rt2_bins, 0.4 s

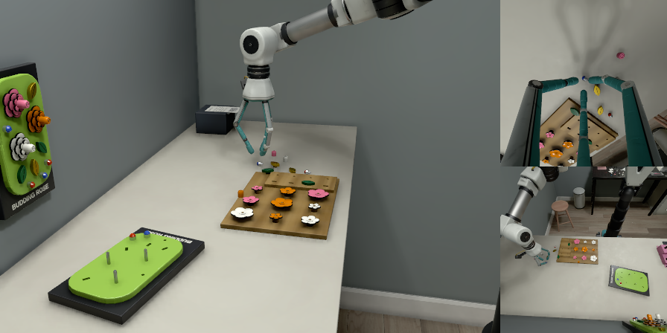R 567 -599 828, 0 0 -100, -97 -24 0, 24, tips 0 -18 199, 16 9 200, -16 9 200. Base. Camera 243 655 1260, 25 -90 -35, -96 -27 -1

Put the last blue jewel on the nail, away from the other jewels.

0 132 127 107 128 128 128 221 128 128 128 128 128 128 128 128 128 128 128 128
